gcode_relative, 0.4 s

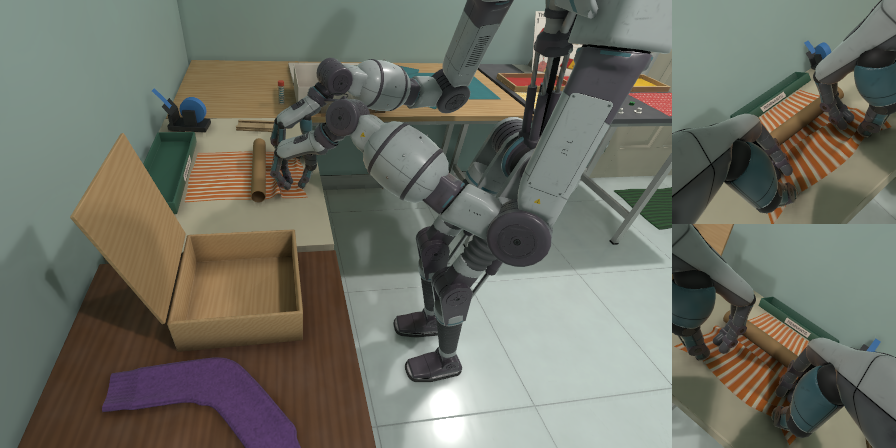R 537 -196 802, 7 8 -99, 98 18 9, 16, tips 22 37 153, 30 72 155, 6 74 155. L 536 -44 803, 7 -8 -99, -98 16 -8, 14, tips 22 -35 154, 29 -68 155, 6 -71 155. Base. Camera 555 830 1384, -13 -76 -64, -99 12 6

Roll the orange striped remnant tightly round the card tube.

T1 G91 G1 X4.8 Y0.7 Z0.0 A0.0 B0.0 C0.0 S0.9
T1 M100 (thumb) 0.8 3.7 0.3
T1 M100 (index) 0.0 -8.1 0.2
T1 M100 (middle) 0.0 -6.0 0.1
T2 G91 G1 X4.6 Y-0.1 Z0.1 A0.0 B0.0 C0.0 S0.0
T2 M100 (thumb) -0.2 -5.2 0.5
T2 M100 (index) 0.2 5.3 0.3
T2 M100 (middle) 0.0 5.2 1.4
